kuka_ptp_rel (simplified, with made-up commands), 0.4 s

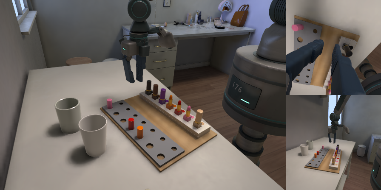R joints 16 41 105 0 34 -123, 548 -149 111, -1 0 -100, -96 -29 1, 25. Torso joints 248. Base. Camera 765 482 419, -31 -81 -50, -94 34 3

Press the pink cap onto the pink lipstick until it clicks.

PTP_REL {A1 -3.48, A2 10.72, A3 -17.36, A4 -0.02, A5 6.58, A6 3.51}
